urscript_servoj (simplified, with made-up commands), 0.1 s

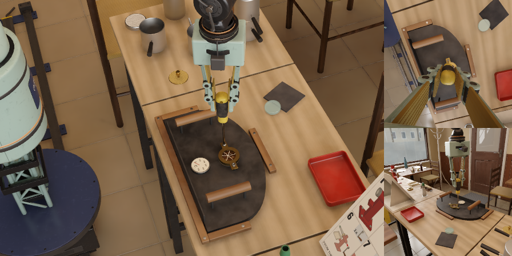R joints 39 34 104 0 42 -105, 616 -469 211, 0 0 -100, 91 -41 0, 31. Torso joints 162. Camera 283 -1513 1411, 15 63 -76, 95 -30 -6
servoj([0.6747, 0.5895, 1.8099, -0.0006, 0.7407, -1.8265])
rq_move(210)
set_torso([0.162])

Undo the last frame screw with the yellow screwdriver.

servoj([0.6748, 0.5916, 1.8110, -0.0001, 0.7376, -2.2020])
rq_move(226)
